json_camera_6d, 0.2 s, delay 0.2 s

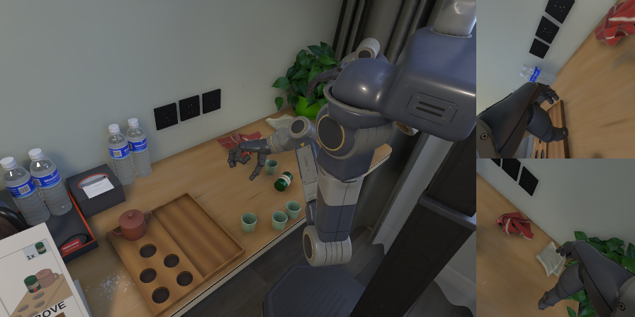R 320 -230 1128, -4 79 61, -72 -44 53, 96, tips 15 -12 123, 21 106 124, 4 106 125, -13 107 122, -28 104 102. L 15 36 928, -40 84 38, 77 53 -35, 60, tips 15 -9 125, 24 -84 126, 6 -84 125, -10 -40 66, -22 -39 59. Base. Camera 1472, 4 -79 -61
{"right": {"position": [0.320, -0.230, 1.128], "rotation": [-0.691, 0.414, -0.592, -0.721, -0.444, 0.531], "gripper": 0.096, "thumb": [0.015, -0.012, 0.123], "index": [0.021, 0.106, 0.124], "middle": [0.004, 0.106, 0.125], "ring": [-0.013, 0.107, 0.122], "little": [-0.028, 0.104, 0.102]}, "left": {"position": [0.015, 0.036, 0.928], "rotation": [0.489, -0.152, 0.859, 0.775, 0.528, -0.347], "gripper": 0.060, "thumb": [0.015, -0.009, 0.125], "index": [0.024, -0.084, 0.126], "middle": [0.006, -0.084, 0.125], "ring": [-0.010, -0.040, 0.066], "little": [-0.022, -0.039, 0.059]}, "base": [0.000, 0.000, 0.000]}

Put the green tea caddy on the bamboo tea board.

{"right": {"position": [0.320, -0.230, 1.128], "rotation": [-0.691, 0.413, -0.593, -0.721, -0.444, 0.531], "gripper": 0.096, "thumb": [0.015, -0.012, 0.123], "index": [0.021, 0.106, 0.124], "middle": [0.004, 0.106, 0.125], "ring": [-0.013, 0.107, 0.122], "little": [-0.028, 0.104, 0.102]}, "left": {"position": [0.094, 0.014, 0.963], "rotation": [0.411, -0.091, 0.907, 0.786, 0.539, -0.302], "gripper": 0.060, "thumb": [0.015, -0.010, 0.125], "index": [0.024, -0.085, 0.126], "middle": [0.006, -0.084, 0.126], "ring": [-0.010, -0.040, 0.066], "little": [-0.021, -0.039, 0.059]}, "base": [0.000, 0.000, 0.000]}
